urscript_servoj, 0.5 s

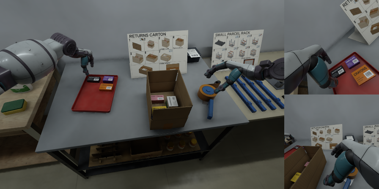R joints 33 86 -31 108 110 -26 18, 627 -420 282, 5 64 -77, 100 -7 1, 91, tips 21 2 154, 30 114 155, 6 113 154. L joints 89 37 -76 70 61 -52 23, 924 227 198, -2 2 -100, -97 24 2, 41, tips 21 -16 153, 21 -100 154, 8 -54 93. Torso joints 507. Base. Head -8 49. Camera 175 -10 755, 66 -9 -75, -13 -99 0
servoj([0.5724, 1.5095, -0.5348, 1.8912, 1.9121, -0.4568, 0.3178]) # right
rq_move(60) # right
set_thumb([0.021, 0.002, 0.154]) # right
set_index([0.030, 0.114, 0.155]) # right
set_middle([0.006, 0.113, 0.154]) # right
servoj([1.5493, 0.6461, -1.3242, 1.2228, 1.0562, -0.9159, 0.3929]) # left
rq_move(168) # left
set_thumb([0.021, -0.016, 0.153]) # left
set_index([0.021, -0.100, 0.154]) # left
set_middle([0.008, -0.054, 0.093]) # left
set_torso([0.507])
set_base([0.000, 0.000, 0.0000])
set_head([-0.1315, 0.8469])

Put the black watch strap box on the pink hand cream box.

servoj([0.5725, 1.5086, -0.5344, 1.8904, 1.9140, -0.4578, 0.3159]) # right
rq_move(61) # right
set_middle([0.006, 0.113, 0.155]) # right
servoj([1.5359, 0.6040, -1.2947, 1.0146, 1.1698, -0.8188, 0.1706]) # left
rq_move(169) # left
set_middle([0.008, -0.054, 0.092]) # left
set_base([0.000, 0.000, -0.0001])
